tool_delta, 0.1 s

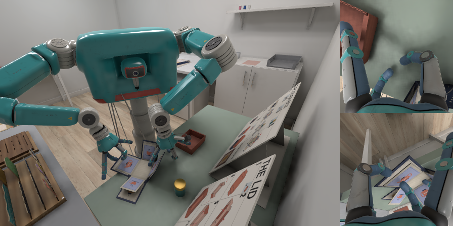R -231 487 447, 36 93 -12, 88 -38 -30, 25, tips 0 -20 112, 97 0 108, 0 18 111, -95 0 110. L -20 495 473, 16 98 7, 45 -1 -89, 22, tips 0 18 111, 92 0 112, 0 -18 111, -98 0 106. Base. Camera 508, -3 52 85, 100 5 0

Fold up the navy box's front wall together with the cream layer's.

R500512490486500500485t500505498i500500501m500500500r498500498 L503500508500507500501t500500500i503500497m500500500r521500515 B500500500
